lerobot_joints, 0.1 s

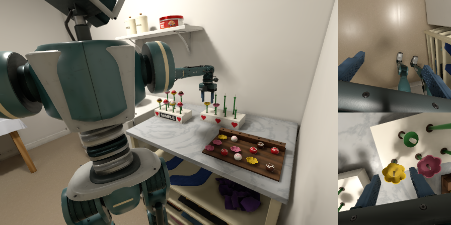R joints 76 20 92 68 -76 -88 -26, 356 -650 149, 0 0 -100, -89 -46 -1, 56. L joints 82 58 -74 97 -93 100 -142, 473 317 269, 0 0 -100, 0 -100 0, 110. Torso joints 488. Base. Camera -513 -33 508, 87 -32 -38, -38 -92 -8
{"right_j1.pos": 75.7, "right_j2.pos": 19.6, "right_j3.pos": 91.6, "right_j4.pos": 68.3, "right_j5.pos": -76.0, "right_j6.pos": -88.3, "right_j7.pos": -25.9, "right_grip.pos": 51, "left_j1.pos": 82.5, "left_j2.pos": 58.4, "left_j3.pos": -73.9, "left_j4.pos": 97.1, "left_j5.pos": -92.7, "left_j6.pos": 100.1, "left_j7.pos": -142.0, "left_grip.pos": 100, "t1.pos": 488.3, "forward.pos": 0.0, "left.pos": 0.0, "turn_left.pos": 0.0}

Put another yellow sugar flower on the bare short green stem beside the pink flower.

{"right_j1.pos": 77.4, "right_j2.pos": 18.1, "right_j3.pos": 89.4, "right_j4.pos": 74.8, "right_j5.pos": -76.9, "right_j6.pos": -91.4, "right_j7.pos": -31.5, "right_grip.pos": 51, "left_j1.pos": 82.5, "left_j2.pos": 58.4, "left_j3.pos": -73.8, "left_j4.pos": 97.1, "left_j5.pos": -92.7, "left_j6.pos": 100.1, "left_j7.pos": -142.0, "left_grip.pos": 100, "t1.pos": 488.2, "forward.pos": 0.0, "left.pos": -0.1, "turn_left.pos": 0.0}
